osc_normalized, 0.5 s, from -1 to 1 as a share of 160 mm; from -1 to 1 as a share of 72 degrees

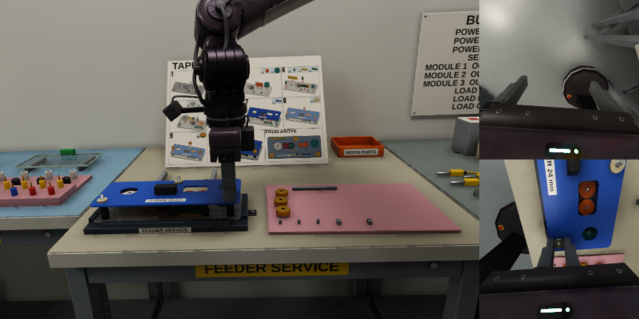R 379 -135 62, 0 0 -100, 64 -77 0, 17. L 486 356 158, 0 0 -100, 0 -100 0, 110. Base. Camera -14 278 307, 63 -71 -31, -76 -65 -4

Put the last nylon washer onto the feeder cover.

[0.003, -0.005, 0.018, -0.002, 0.001, 0.007, 0.35, 0.000, 0.000, 0.000, 0.000, 0.000, 0.000, -1.00, 0.000, 0.000, 0.000]
